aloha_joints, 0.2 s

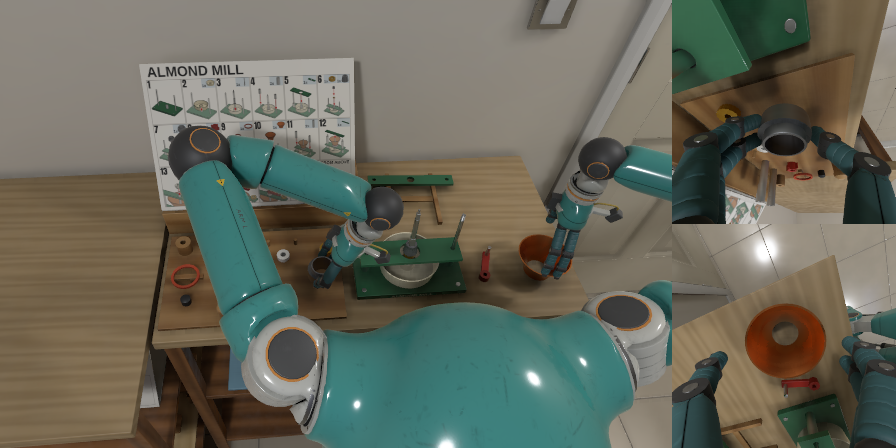R joints 99 103 -63 132 104 -85 -105, 383 -308 91, 0 1 -100, -94 34 0, 126, tips 0 -73 146, 12 71 146, -12 71 146. L joints 132 55 -97 132 -86 94 -97, 380 159 60, 15 40 -91, -94 35 0, 49, tips 0 35 145, 12 -31 147, -12 -31 146. Torso joints 368. Base. Camera -191 207 890, 63 -8 -77, -9 -100 2
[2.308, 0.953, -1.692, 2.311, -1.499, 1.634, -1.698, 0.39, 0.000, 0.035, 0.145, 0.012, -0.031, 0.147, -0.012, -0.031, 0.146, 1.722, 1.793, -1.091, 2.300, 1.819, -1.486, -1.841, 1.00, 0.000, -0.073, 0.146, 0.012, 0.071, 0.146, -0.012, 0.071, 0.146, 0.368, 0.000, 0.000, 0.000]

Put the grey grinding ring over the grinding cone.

[2.400, 0.975, -1.634, 2.282, -1.374, 1.682, -1.749, 0.28, 0.000, 0.014, 0.140, 0.012, -0.013, 0.142, -0.012, -0.013, 0.142, 1.719, 1.792, -1.093, 2.300, 1.816, -1.483, -1.841, 1.00, 0.000, -0.072, 0.146, 0.012, 0.071, 0.146, -0.012, 0.071, 0.146, 0.369, 0.000, 0.000, 0.000]
